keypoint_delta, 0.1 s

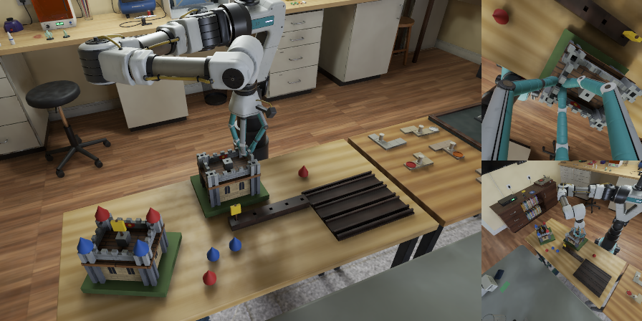R -7 573 784, -2 99 10, -94 2 -35, 3, tips 0 -13 199, 4 3 199, -4 4 199. Base. Camera 720, -2 61 79, 100 4 0

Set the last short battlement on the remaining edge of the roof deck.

R497505506502500490510500493t500511496i489492495m513492494 B500500500
